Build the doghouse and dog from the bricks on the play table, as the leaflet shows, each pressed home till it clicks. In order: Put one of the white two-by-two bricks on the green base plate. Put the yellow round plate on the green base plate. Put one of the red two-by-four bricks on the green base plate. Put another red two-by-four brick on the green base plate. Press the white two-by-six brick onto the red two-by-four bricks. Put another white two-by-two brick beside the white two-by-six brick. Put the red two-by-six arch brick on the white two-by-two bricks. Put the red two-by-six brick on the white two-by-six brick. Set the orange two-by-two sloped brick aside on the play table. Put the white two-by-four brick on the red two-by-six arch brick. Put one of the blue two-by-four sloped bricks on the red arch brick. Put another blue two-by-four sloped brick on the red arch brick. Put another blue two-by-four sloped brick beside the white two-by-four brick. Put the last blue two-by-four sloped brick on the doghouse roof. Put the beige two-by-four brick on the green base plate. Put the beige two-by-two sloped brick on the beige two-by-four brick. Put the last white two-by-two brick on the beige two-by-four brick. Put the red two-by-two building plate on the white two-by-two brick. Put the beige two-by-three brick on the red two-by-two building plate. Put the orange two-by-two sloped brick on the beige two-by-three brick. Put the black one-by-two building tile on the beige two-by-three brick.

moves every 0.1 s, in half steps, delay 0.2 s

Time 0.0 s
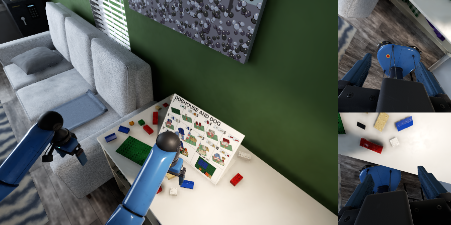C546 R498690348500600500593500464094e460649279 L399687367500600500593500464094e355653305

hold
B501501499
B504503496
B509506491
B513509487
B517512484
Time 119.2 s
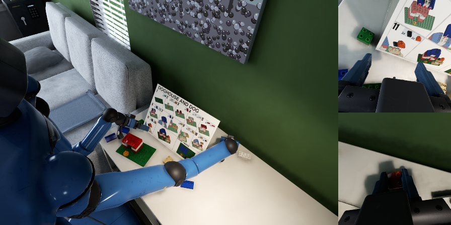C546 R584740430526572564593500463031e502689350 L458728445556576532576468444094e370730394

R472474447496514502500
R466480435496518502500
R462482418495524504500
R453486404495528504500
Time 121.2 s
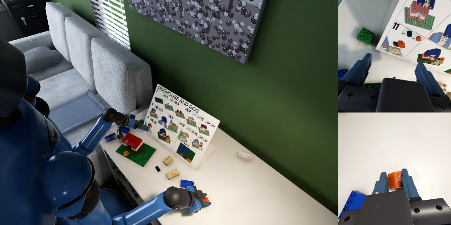C546 R541740343566572523532500405031e433730309 L458728445556576532576468443094e370730394

R500510500
R500506500
hold
hold
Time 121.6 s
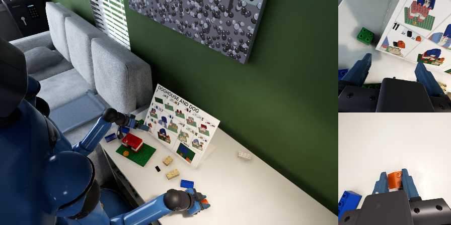C546 R541742343566572523532500405031e432730308 L458728445556576532576468443094e370730394

hold
R500500500500500500511
hold
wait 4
R500496500 L500496500501500498500
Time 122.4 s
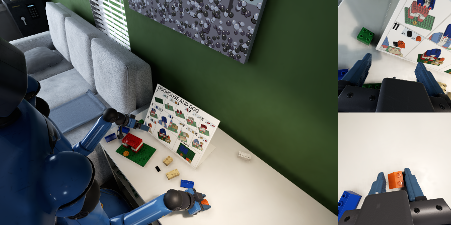C546 R541742343566572523532500405042e432730308 L458728445556576532576468444094e370730394

R500478500 L502476501505500491500
R502456504 L503450502511500485500
R523444525496494502500 L506424506511500485500
R545440546494486506537 L508406509509500489500
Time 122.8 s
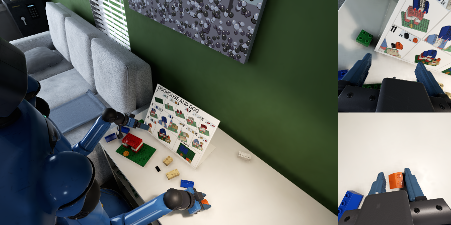C546 R541737343566572523532500405042e434730309 L458722445560571535574466442094e369730393

R560448560493482508500 L515398518508502491500
R567458568493480508500 L522398526508502493500
R568460574493478508500 L528402536508502498500
R568460574493476508500 L533408547509504500500
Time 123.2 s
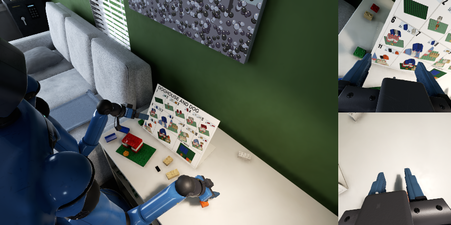C546 R554726356559576527544498410050e458728318 L462701449566564539571464439094e383728402

R568462574493476508500 L543422557511504501500
R569464572494476506500 L552436566510504506500
R568462574497476505500 L555446573509506512500
R568462574497476505500 L556452576506506517500
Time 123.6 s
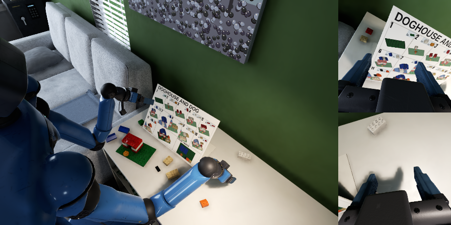C546 R569718372549581533560496420079e481717328 L471683461566563542570471434094e404718417

R568462574497476505500 L556456576503506518500
R569464572498476503500 L556456576502506520500
R569464572498476503500 L554456575501506522500
R568466571500478504500 L554456575500508521500
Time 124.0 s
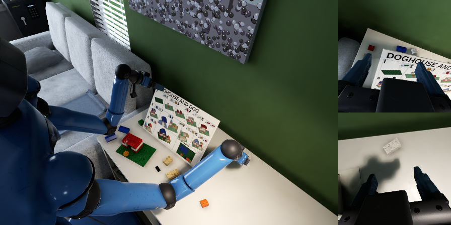C546 R585710389538584539574497433079e499700338 L484673478558570541569483430094e419701432

R560476564501480503500 L554460575495508525500
R551486552502482501500 L552462571493508528500
R536502537502488501500 L545470563491508527500
R524516523500492500500 L536482553490508526500
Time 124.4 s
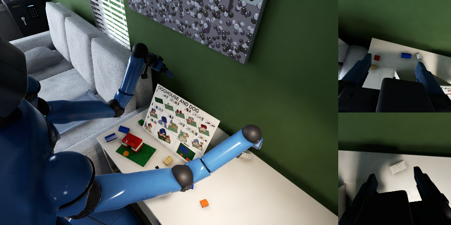C546 R598704403529585544584499446079e512677345 L496664495545582535567494426094e430678443

R514516512 L527498538488506525500
L518514524486504524500
R501502498 L509518512488502516500
hold
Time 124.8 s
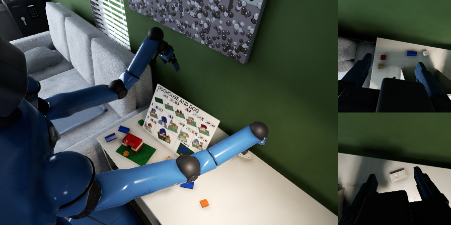C546 R602707407527585545586500449079e514669347 L502663504529593524564500423094e435655449

hold
hold
hold
hold
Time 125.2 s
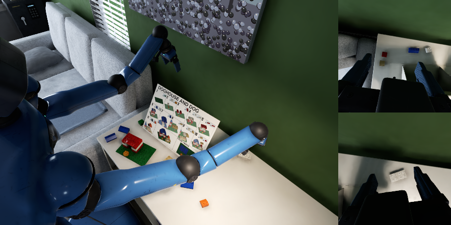C546 R602707407527585545586499449079e514669347 L503664505527594522564500423094e435652449

hold
R499500497 L500500500
hold
hold
hold
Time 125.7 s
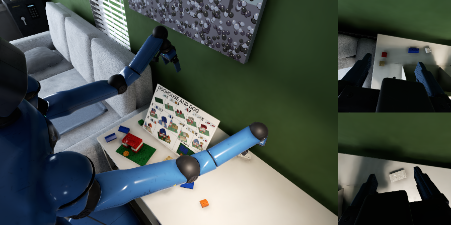C546 R602707406527585545586499449079e514670346 L503664505527594522564500423094e435652449

R500504500 L500504500
R500516500e500520500 L500518500e500516500
R498532499e500538500 L498534499e500534500
R500546500e498546499 L500546500e500544500
R502552501e498546499 L500552500e501548498
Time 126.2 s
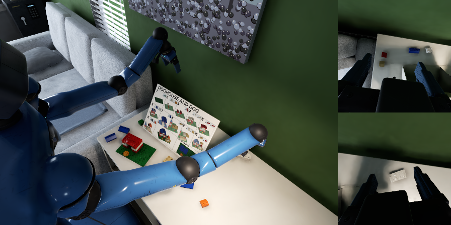C546 R602711406527585545586499449079e514674346 L503668504527594522564500423094e435657449

R500550500e498546499 L498550499e501548498
R498542499e500542500 L498542499e500542500
R498534499e500538500 L498534499e500536500
R500534500e500538500 L500534500e500534500
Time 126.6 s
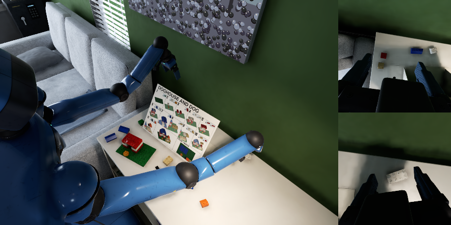C546 R602723406527585545586499449079e514684346 L503681505527594522564500423094e435667449

R500540500e500542500 L500538500e500538500
R500538500e500542500 L500538500e500538500
R500526500e500536500 L500526500e502528501
hold
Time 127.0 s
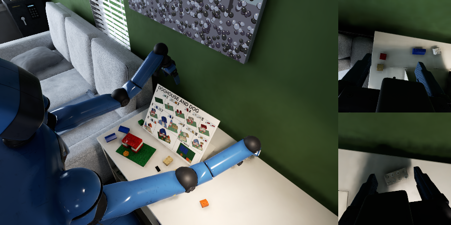C546 R602731406527585545586499449079e514693346 L503688505527594522564500423094e435676449

hold
hold
L498502499
hold
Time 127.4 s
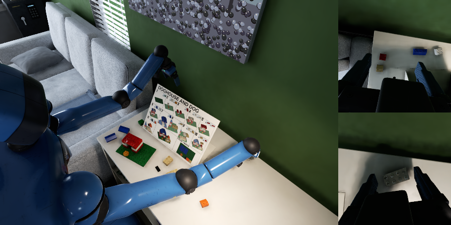C546 R602732406527585545586499449079e514695346 L503689505527594522564500423094e435677449

R499496502500498500504 L500498500
R496474502502490501500 L498474499
R494450503502482501500 L498450499499500502500
R492442502500480500500 L499442497
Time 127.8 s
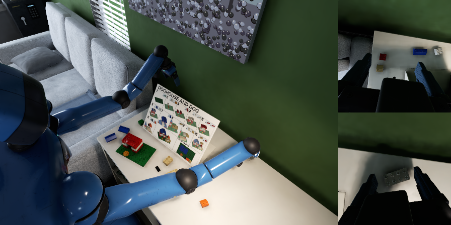C546 R602728407525585547588500453079e515693346 L503686505527594522564500423094e436676449

R494450503500482500500 L499450497
R496472502502490501500 L500472500
hold
R500500500500498500500 L500500500
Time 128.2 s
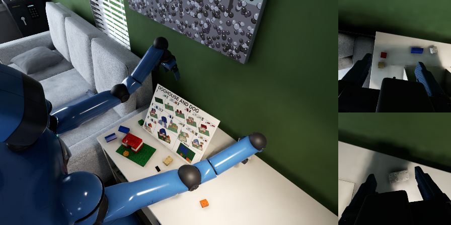C546 R600720407520585550593500463083e517686346 L503677504526594521564500423094e436666449

hold
hold
hold
hold
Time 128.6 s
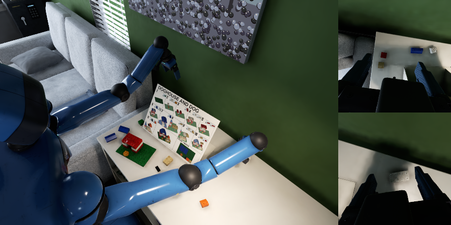C546 R601720407519585550593500463083e518685346 L503677504526594521564500423094e436666449

hold
R500510500e500512500 L500510500e500510500
R498526499e500530500 L500526500e500526500
R500540500e500542500 L500540500e500540500
R500544500e500544500 L500544500e500546500
